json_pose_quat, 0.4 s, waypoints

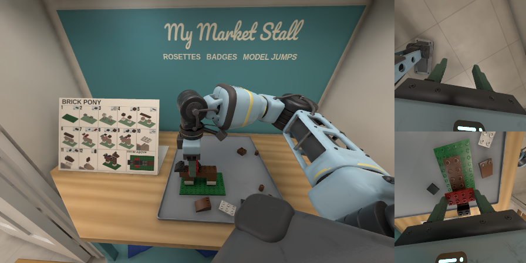R 432 -282 960, 0 0 -100, -70 71 0, 63. L -33 293 260, -32 0 -95, 1 100 0, 60. Base. Head -45 31. Camera 194 -64 1286, 61 -61 -52, -71 -71 0
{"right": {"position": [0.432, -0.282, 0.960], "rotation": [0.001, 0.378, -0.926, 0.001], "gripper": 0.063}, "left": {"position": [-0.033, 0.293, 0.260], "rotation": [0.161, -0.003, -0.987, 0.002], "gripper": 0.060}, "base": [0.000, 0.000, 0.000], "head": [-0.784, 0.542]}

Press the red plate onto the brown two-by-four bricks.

{"right": {"position": [0.431, -0.283, 0.946], "gripper": 0.053}}
